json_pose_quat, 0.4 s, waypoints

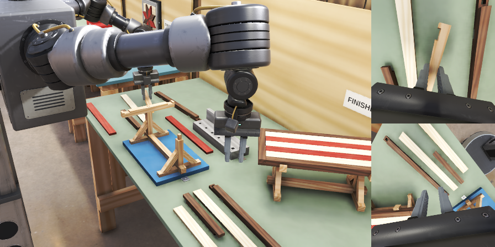R 441 -389 208, 0 0 -100, -84 55 0, 24. L 547 407 57, 3 2 -100, 96 -26 3, 19. Base. Camera -66 -1016 714, 44 77 -46, 87 -49 1
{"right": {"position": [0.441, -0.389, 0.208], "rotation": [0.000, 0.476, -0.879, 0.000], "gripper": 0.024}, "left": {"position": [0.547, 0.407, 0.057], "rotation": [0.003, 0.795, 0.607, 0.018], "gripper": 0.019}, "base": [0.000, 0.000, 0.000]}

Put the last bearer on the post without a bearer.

{"left": {"position": [0.553, 0.407, 0.071], "rotation": [0.002, 0.872, 0.484, 0.069], "gripper": 0.000}}
